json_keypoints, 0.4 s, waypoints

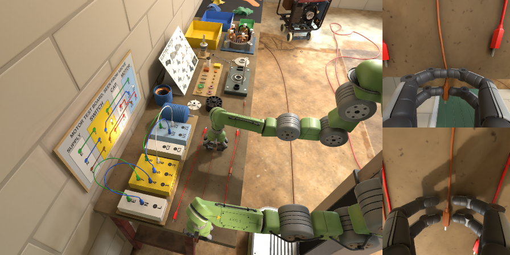R 561 -216 -3, 1 0 -100, 100 8 1, 21, tips 18 -19 130, 18 18 130, -18 18 130, -18 -19 130. L 550 248 17, 0 0 -100, -100 1 0, 0, tips 19 5 129, 18 -4 129, -18 -12 129, -18 11 129. Base. Camera 497 532 1042, 16 -63 -76, -97 -24 -1
{"right": {"points": [560.6, -216.5, 116.9, 540.8, -218.0, -3.3, 581.6, -214.9, -3.0], "thumb": [18.3, -18.6, 130.1], "index": [18.4, 18.3, 130.1], "middle": [-18.4, 18.4, 130.1], "ring": [-18.4, -18.5, 130.0]}, "left": {"points": [549.1, 248.0, 137.2, 539.6, 247.7, 17.2, 559.6, 247.6, 17.3], "thumb": [19.2, 5.2, 129.0], "index": [18.4, -3.8, 128.9], "middle": [-18.4, -11.9, 128.8], "ring": [-18.4, 11.5, 128.9]}, "base": [0.0, 0.0, 0.000]}

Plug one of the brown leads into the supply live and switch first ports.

{"right": {"points": [560.8, -216.3, 113.4, 545.3, -217.4, -6.6, 577.0, -215.0, -6.5], "thumb": [18.3, -14.7, 131.0], "index": [18.4, 12.8, 130.3], "middle": [-18.4, 12.9, 130.3], "ring": [-18.4, -13.3, 130.2]}, "left": {"points": [550.8, 247.3, 136.9, 541.0, 247.0, 16.9, 561.0, 246.8, 17.0], "thumb": [18.6, -16.5, 110.1], "index": [18.4, 28.6, 97.5], "middle": [-18.4, 21.1, 100.3], "ring": [-18.4, -21.5, 100.2]}, "base": [0.1, 0.0, 0.000]}
